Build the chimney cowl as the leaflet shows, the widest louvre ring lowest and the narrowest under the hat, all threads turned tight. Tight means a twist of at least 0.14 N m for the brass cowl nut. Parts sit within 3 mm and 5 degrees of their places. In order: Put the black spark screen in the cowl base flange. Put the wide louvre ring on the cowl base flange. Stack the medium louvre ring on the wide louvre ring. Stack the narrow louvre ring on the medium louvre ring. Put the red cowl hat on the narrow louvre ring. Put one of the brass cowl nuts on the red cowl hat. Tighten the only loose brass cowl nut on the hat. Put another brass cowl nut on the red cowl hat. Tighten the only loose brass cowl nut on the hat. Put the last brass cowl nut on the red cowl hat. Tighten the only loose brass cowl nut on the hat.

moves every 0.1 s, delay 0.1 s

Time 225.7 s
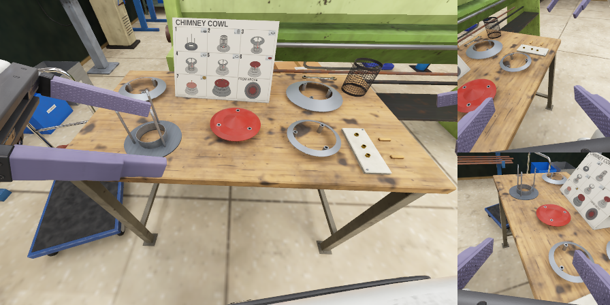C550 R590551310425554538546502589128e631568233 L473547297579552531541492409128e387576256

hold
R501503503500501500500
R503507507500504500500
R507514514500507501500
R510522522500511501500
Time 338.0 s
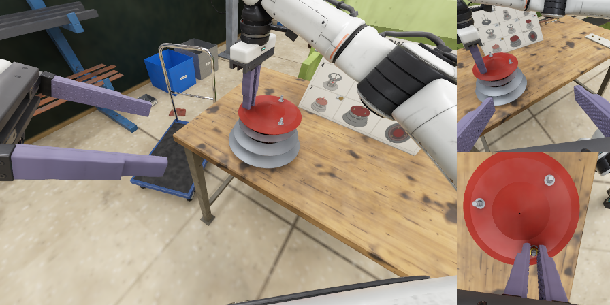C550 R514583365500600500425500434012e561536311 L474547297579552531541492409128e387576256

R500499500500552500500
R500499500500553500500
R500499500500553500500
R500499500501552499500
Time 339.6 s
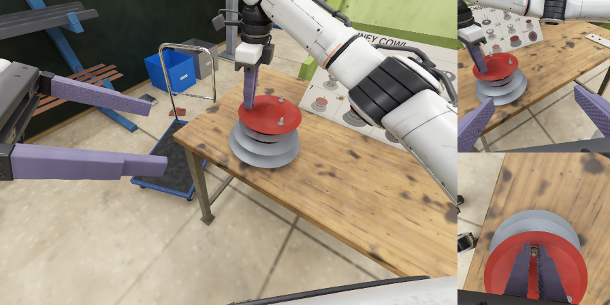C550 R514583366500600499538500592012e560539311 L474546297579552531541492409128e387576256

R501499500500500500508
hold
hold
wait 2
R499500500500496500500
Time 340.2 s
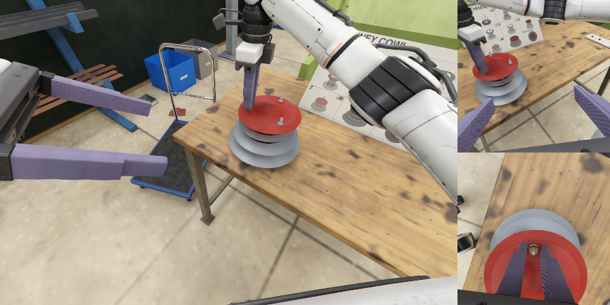C550 R514583366500600500538500592021e560539311 L474546297579552531541492409128e387576256

R499500500500477500500
R500500500500458500500
R500500500500449500500
R500500500500447500500e502495501
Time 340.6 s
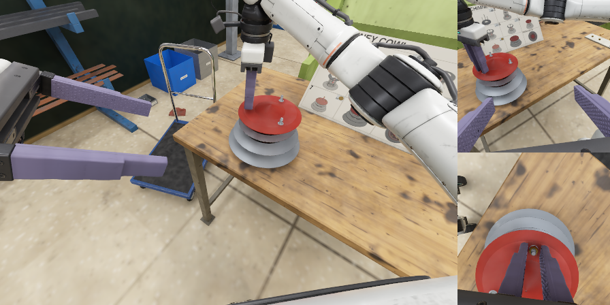C550 R514583366500600500496500600020e560538311 L474546297579552531541492409128e387576256

R500500499499447500500
R500500500499448500500
R500500500500448500500
R500500500500447501500
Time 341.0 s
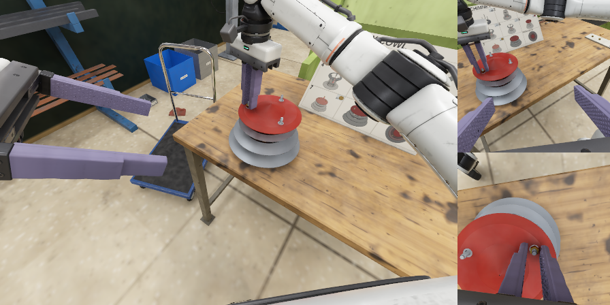C550 R514582366501600500425501566020e560537311 L474546297579552531541492409128e387575257

R500500500499447501500e503495500
R500500500499448500500
R500500500500448500500
R500501500500447500500
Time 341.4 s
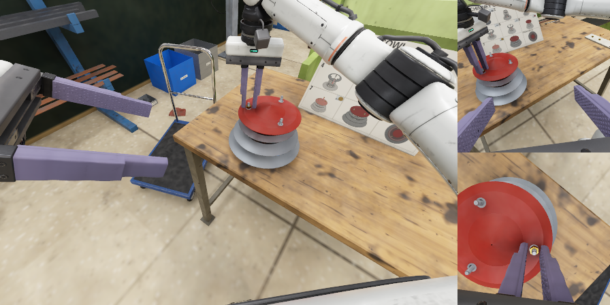C550 R514583366500600499400500492020e561536311 L474547297579552531541492409128e387576256

R500500500500447500500
R500500500500448500500
R500500500500448500500e501495500
R500500500500447500500
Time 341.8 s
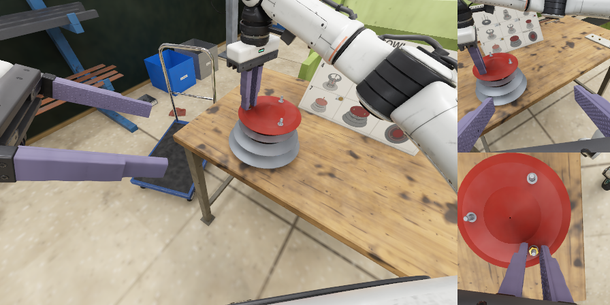C550 R514583365501600500437500422020e562535311 L474547297579552531541492409128e387576256

R500499500500447500500
R500500500499448500500
R500500500499448500500
R500500500500447500500
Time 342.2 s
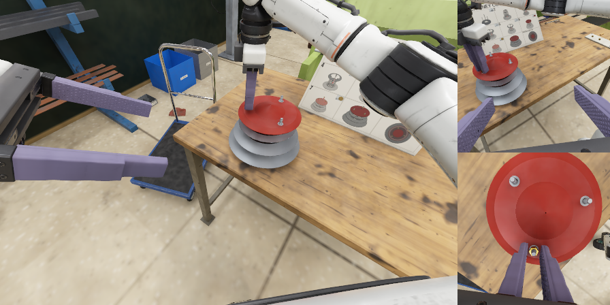C550 R514583366501600499512499401020e561534311 L474547297579552531541492409128e387576256

R500500500500447501500
R500500500499447500500e501496499
R500500500500448500500 Le501501502
R500500500500448501500e502498500
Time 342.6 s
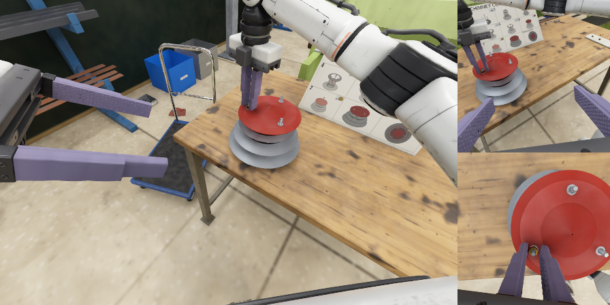C550 R514584365501600499580499440020e562534311 L474548297579552531541492409128e387577256

R500501500499447500500
R500498501500451500500
R500500500500470500500
R500501500500490501500
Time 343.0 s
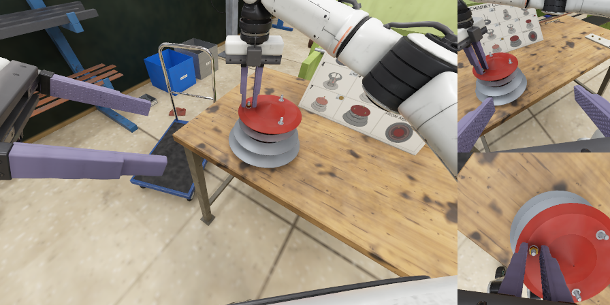C550 R514582366501600500600499510020e562532311 L474546297579552531541492409128e387576257

R500502500
R500501500500500500500
hold
hold
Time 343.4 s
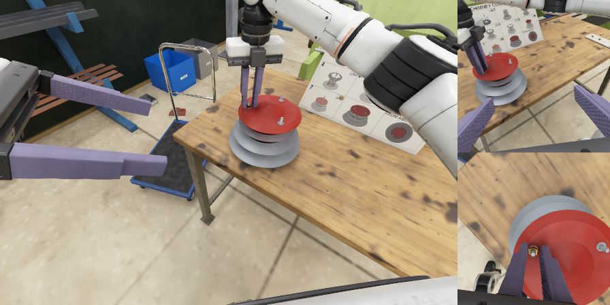C550 R514583366500600500599500514020e562532311 L474546297579552531541492409128e387576257

R500500500500500500489
hold
hold
hold
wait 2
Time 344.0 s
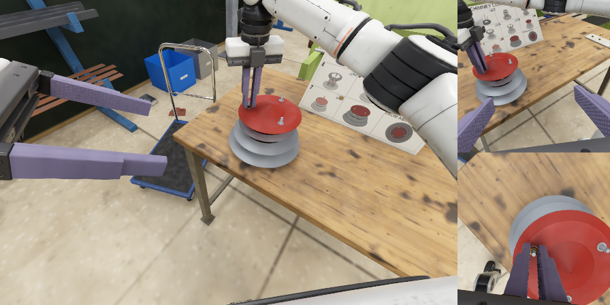C550 R514583366500600500599500514012e562532311 L474546297579552531541492409128e387576257

R500500500500504500500
R500500500500523500497
R500500500500542499497e500497499
R500500500500551499497
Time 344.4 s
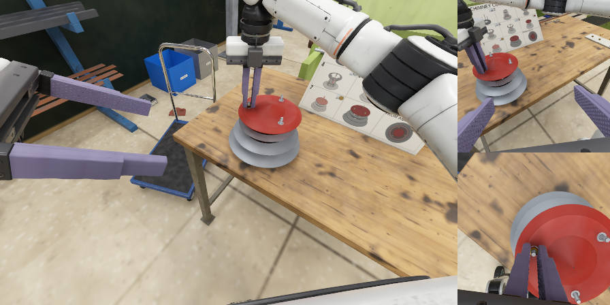C550 R514583366501600499598499480012e562532311 L474546297579552531541492409128e387576256

R500500500500553500505
R500500500501553500500
R500500500501552499500
R500500500500552499500
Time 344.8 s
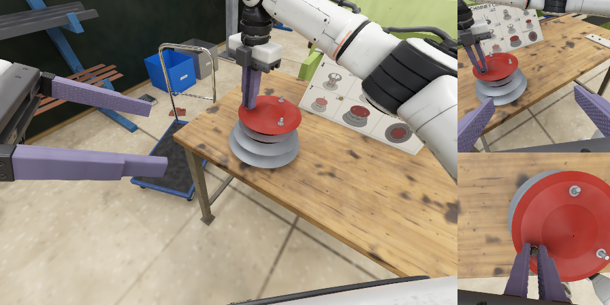C550 R514583366501600500554500416012e562534311 L474547297579552531541492409128e387576256

R500500500500553500500
R500499500500553500500e501500499
R500499500500553500500
R500499500500553500500
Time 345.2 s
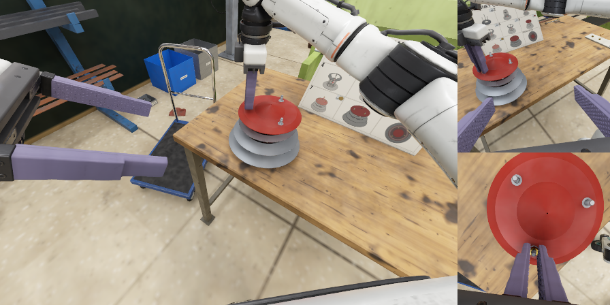C550 R514583365500600499476499403012e562534311 L474547297579552531541492409128e387576256

R500499500501552499500
R500499500501552499500e501500499
R500499500500553500500
R500499500500553500500
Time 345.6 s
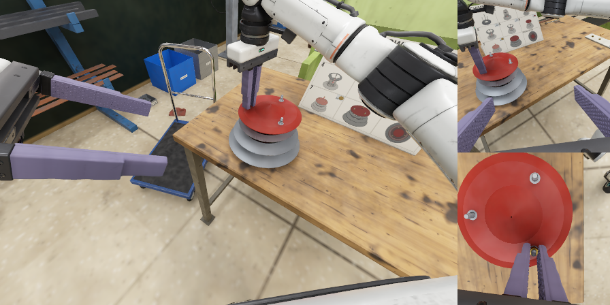C550 R514583365501600500413500450012e561535311 L474546297579552531541492409128e387576257

R500499500500553500500
R500499500501552500500
R500499500501552499500e500501500
R500499500500553500500
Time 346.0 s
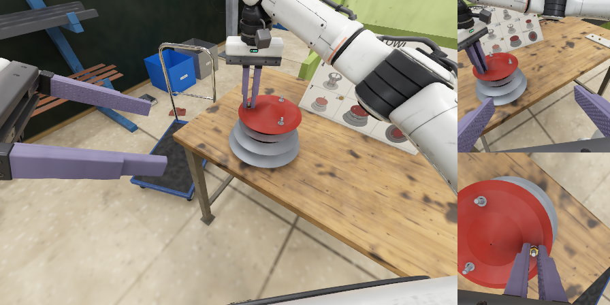C550 R514583365501600500404501528012e561536311 L474546297579552531541492409128e387576257

R501499500500553500500
R501499500500553499500
R501499500500553499500e499499500
R500499500501552499500
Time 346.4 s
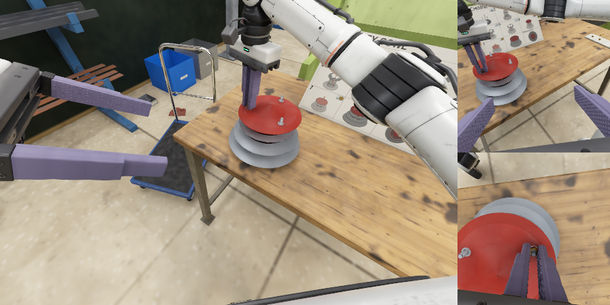C550 R514583365500600499454501589012e560537311 L474547297579552531541492409128e387576256

R501499500501552499500
R501499500501553500500
R501499500501549500500
R501499500500530500500
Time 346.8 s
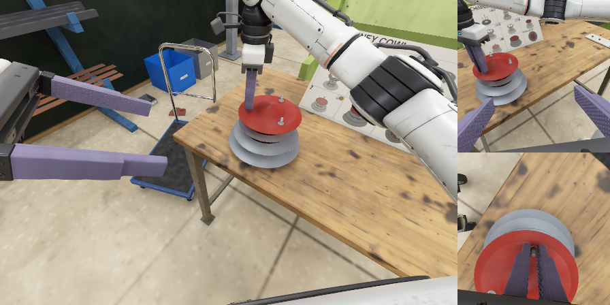C550 R514583365500600500530500595012e560539311 L474546297579552531541492409128e387576256

R501499500500511499500
hold
hold
R501499500500499500510
R501499500500499500508
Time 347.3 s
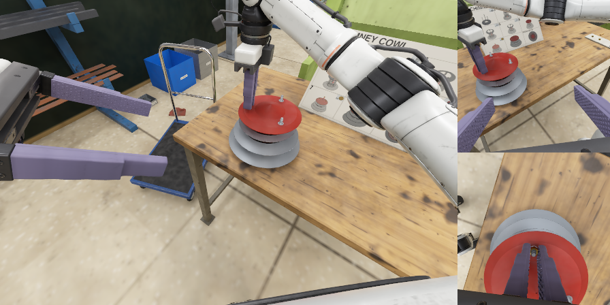C550 R514583366501600500539500592012e560539311 L474546297579552531541492409128e387576256

R501499500500500500500
hold
hold
hold
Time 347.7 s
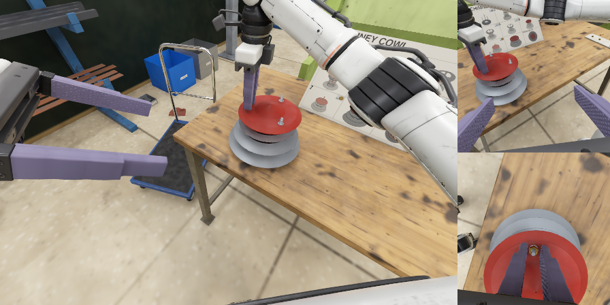C550 R514583366500600500539500592020e560539311 L474546297579552531541492409128e387576257

R499500500500496500500
R499500500500477500500
R500500500500458500500e503496500
R500500500500449500500
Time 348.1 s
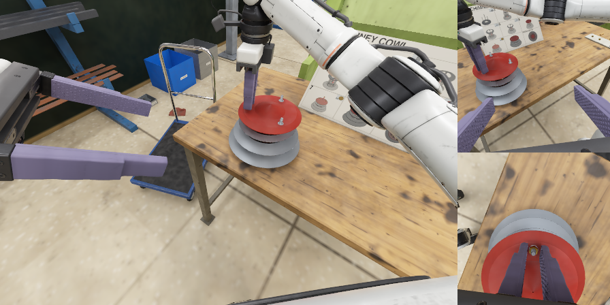C550 R514583366501600500516500599020e560538311 L474546297579552531541492409128e387576257

R500500500499447500500
R500500500499447500500
R499500499499448500500
R500500500500448501500e504495501
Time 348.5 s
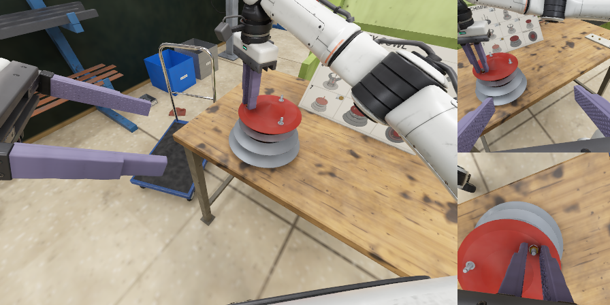C550 R514583366501600500440501580020e560537311 L474546297579552531541492409128e387576257

R500500500500447501500
R501500500500447500500
R500501500499448500500
R500500500499448500500
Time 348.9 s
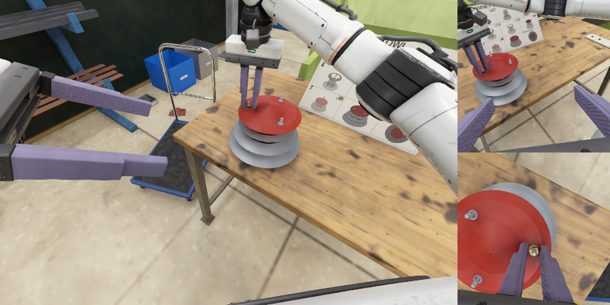C550 R514583366500600500401500512020e561536311 L474547297579552531541492409128e387576256

R500500500500447500500
R500500500500447500500e502496499
R500500500500448500500
R500499500500448500500
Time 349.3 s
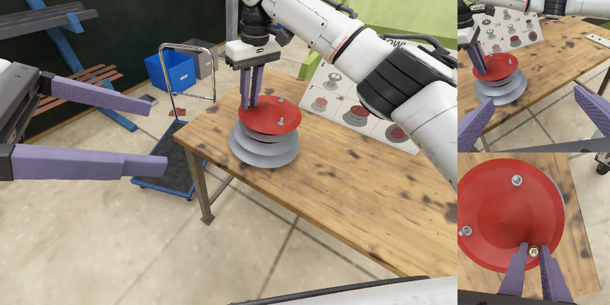C550 R514583366501600500423500437020e562535311 L474546297579552531541492409128e387576257

R500500500499447500500
R500500500499447500500
R500500500500448500500e502496500
R500500500500448501500
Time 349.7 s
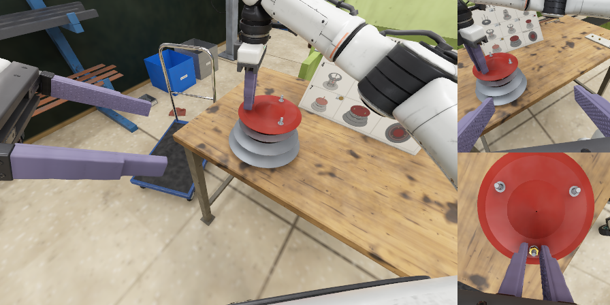C550 R514583366501600499492499400020e562534311 L474546297579552531541492409128e387576256

R500500500500447501500
R500500500500447500500
R500500500500447500500
R500500500500448500500
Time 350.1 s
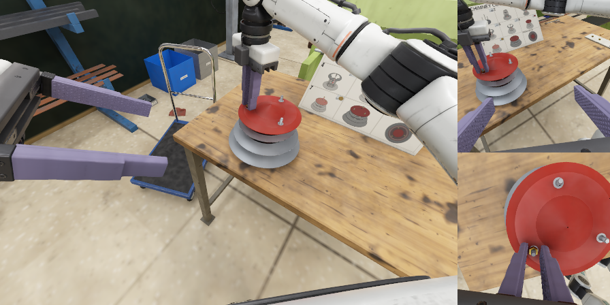C550 R514583366501600500566499425020e562533311 L474547297579552531541492409128e387576256

R500500500500448500500e500494501
R500500500499447500500
R500499500499451500500
R499500500500470501500
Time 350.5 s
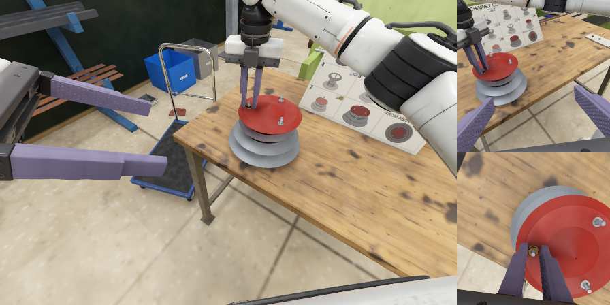C550 R514583366501600499600499495020e562532311 L474546297579552531541492409128e387576257

R500501500500490501500
hold
R500500500500500500500
hold
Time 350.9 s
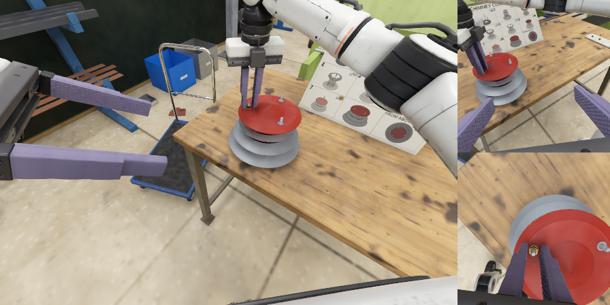C550 R514583365500600500599500513020e563532311 L474546297579552531541492409128e387576257

hold
R500500500500500500489
hold
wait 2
R500500500500513500500
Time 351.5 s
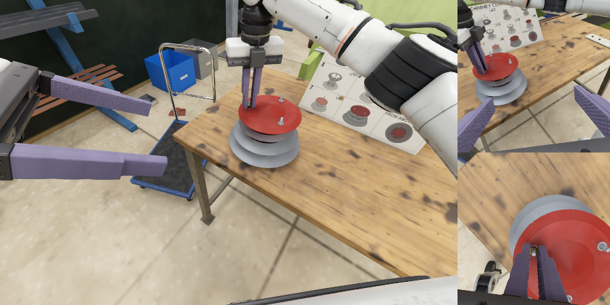C550 R514583365500600500599500513012e563532311 L474546297579552531541492409128e387576257

R500500500500534499497
R500500500500548499497
R500500500501553500505
R500500500501554500500e501499501
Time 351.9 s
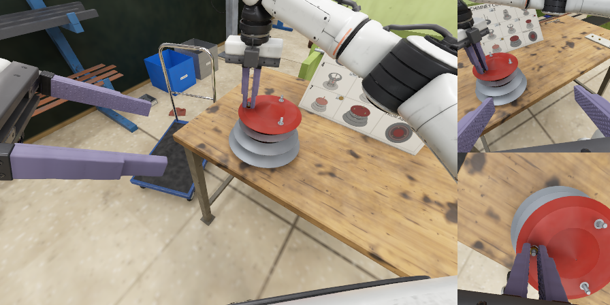C550 R514583365500600499592499460012e562533311 L474546297579552531541492409128e387576257

R500500500500554500500
R500500500500554500500
R500500500500553499500
R500500500500553499500
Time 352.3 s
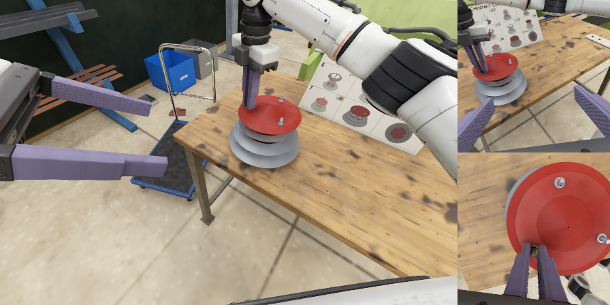C550 R514583365500600500533500405012e562534311 L474547297579552531541492409128e387576256

R500500500500554500500e500499500
R501500500500554500500
R501500500500553500500
R500500500500553499500
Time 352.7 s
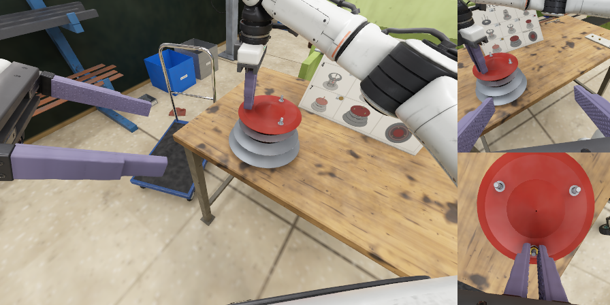C550 R514583366500600499453500412012e562534311 L474546297579552531541492409128e387576256

R500500500500554499500
R500500500501554499500
R500500500501553500500
R500500500500553500500e501501500
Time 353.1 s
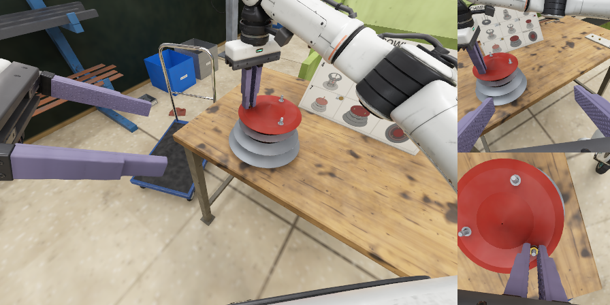C550 R514583366501600500403501474012e561536311 L474546297579552531541492409128e387576257

R500500500500554500500
R500500500500554500500
R500500500500553500500
R500500500501553499500e500501500
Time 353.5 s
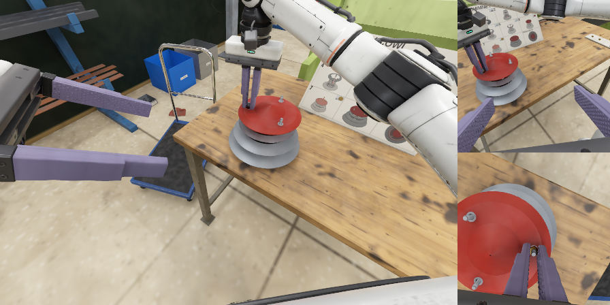C550 R514584366500600499415501553012e560537311 L474547297579552531541492409128e387576256

R500500500501554499500
R500500500500554500500
R500500500500554500500
R500500500500542500500
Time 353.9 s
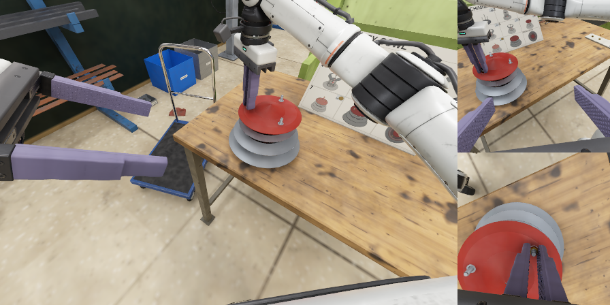C550 R514583366501600499480501598012e560538311 L474547297579552531541492409128e387576256

R500500500501520500500
hold
hold
R500500500499501500512
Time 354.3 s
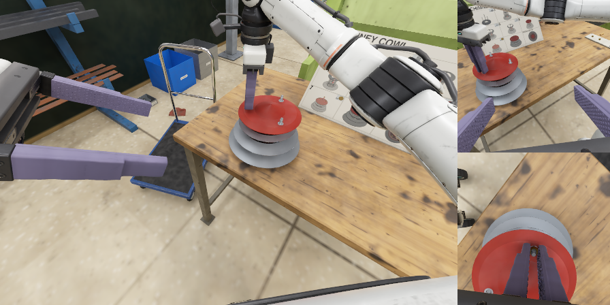C550 R514583366500600500507500600012e560539311 L474547297579552531541492409128e387576256

hold
R500500500500501500500
hold
R500500500500497500500
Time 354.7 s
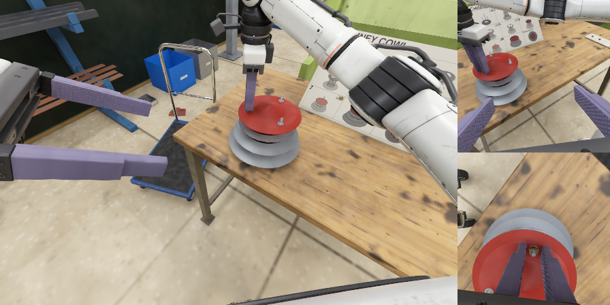C550 R514583366500600500508500600024e560539311 L474547297579552531541492409128e387576256

R500500500500478500500e501496501
R500500500500457500500
R500499500500448500500
R500499500499447500500
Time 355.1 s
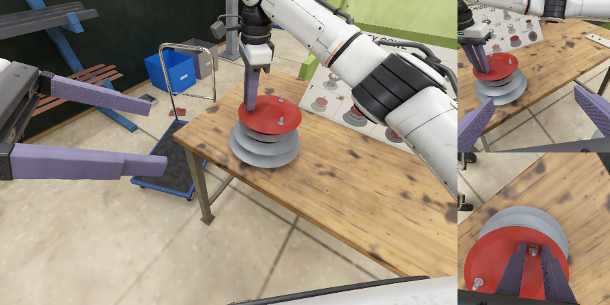C550 R514583366501600500465500594024e561537311 L474546297579552531541492409128e387576257

R500500500499447500500
R500500500500447500500e503495501
R500500500500447501500
R500500500499447500500
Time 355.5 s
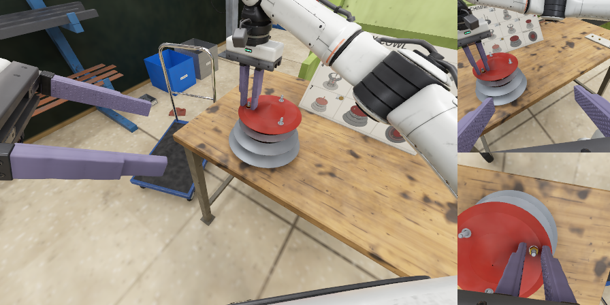C550 R514583366501600500408501539024e561536311 L474547297579552531541492409128e387576256

R500501500499447500500
R500500500500447500500
R501500500500447500500
R500499500500450500500e501494500
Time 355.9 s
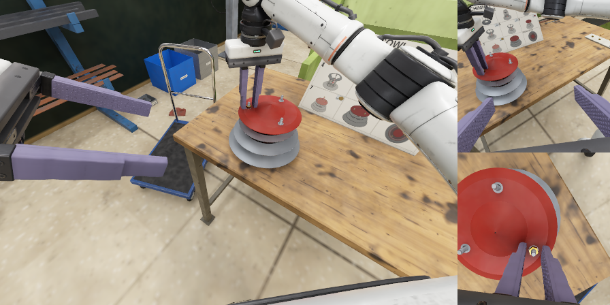C550 R514583366501600500409501460024e561536311 L474547297579552531541492409128e387576256

R499495500500469500500
R500490500
R501483500
R505476500
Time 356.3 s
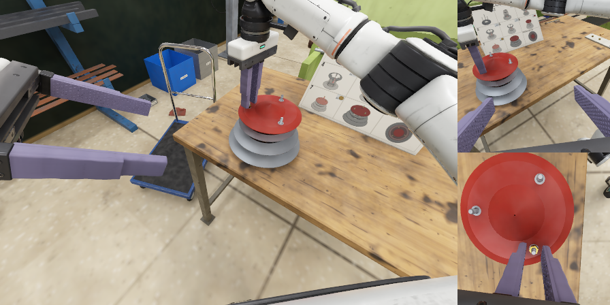C550 R514580365501600500430500429024e561532311 L474546297579552531541492409128e387576257

R515476499499500500500
R528481499e520488498
R541488498499501501500e538486495
R550493497e546489492
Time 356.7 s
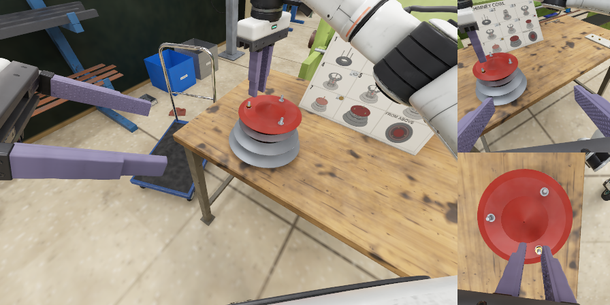C550 R523571365501600499430500429024e570526310 L474546297579552531541492409128e387576256

R554498496499501501500e546493489
R553502495499501501500e543498488
R553504494498502501500e539503487
R553507493e536507486
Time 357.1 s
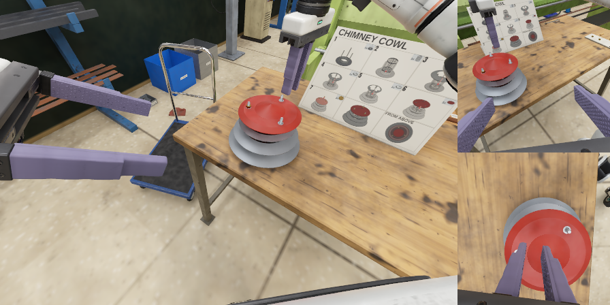C550 R547570363499600498428498430024e590525304 L474546297579552531541492409128e387576256

R553509493499502500500e535507483
R553511492499502500500
R552512491498502501500
R551514490
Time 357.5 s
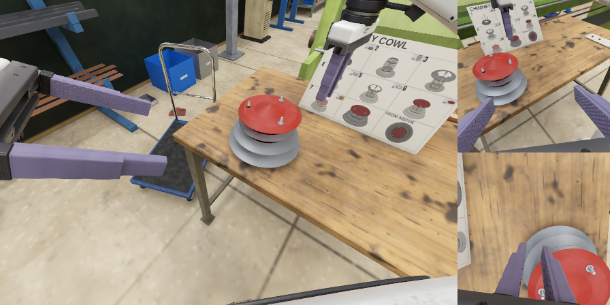C550 R570574360497600497427496432024e605528297 L474546297579552531541492409128e387575257

R551515489499502500500
R550516488
R548516488500502500500
R544515488e520503480
